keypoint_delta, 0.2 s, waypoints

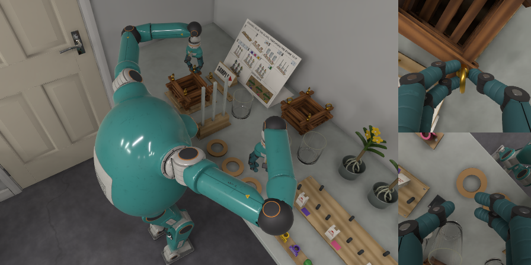R 245 972 618, 0 100 -1, -97 0 23, 25, tips 0 -22 146, 12 21 147, -12 20 146. L -17 1052 1290, -1 100 0, -91 -1 42, 6, tips 0 13 145, 12 -13 146, -12 -7 147. Base. Camera 1178, 1 78 63, 100 -1 0

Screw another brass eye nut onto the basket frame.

R500500500495500502504500500t500501500i500500500m500500500 L500501500505500498495500502t500495498i500508497m500503499 B500500500
